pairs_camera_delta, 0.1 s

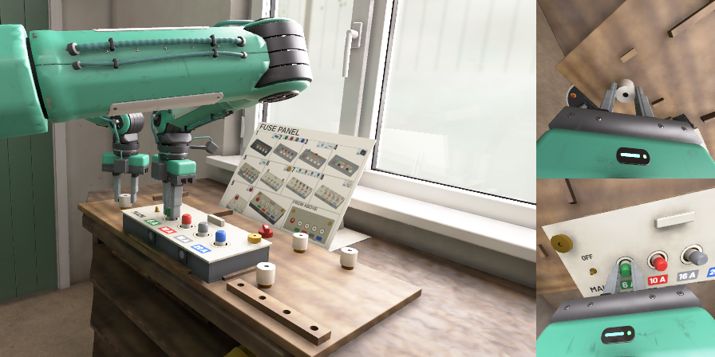R -217 73 920, -8 98 21, 69 20 -69, 19. L -388 53 1113, -8 98 21, 100 8 1, 32. Base. Camera 1145, 8 -97 -21

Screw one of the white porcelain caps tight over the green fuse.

R: position x=+0 y=+1 z=+0 rotation rx=-0.1 ry=+0.0 rz=+0.0 grip=+11 | L: position x=+0 y=+1 z=+0 grip=-32 | base forward=+0 left=+0 turn_left=+0.0
